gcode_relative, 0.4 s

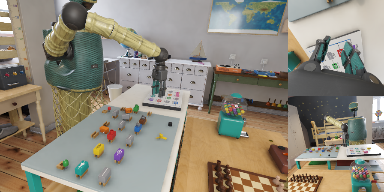R 749 85 103, 1 1 -100, -98 18 -1, 44. Base. Camera 1306 -755 441, -59 73 -34, 77 64 5

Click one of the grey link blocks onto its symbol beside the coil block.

G91 G1 X-2.7 Y-99.3 Z0.1 A0.3 B0.2 C-15.7 S43.9
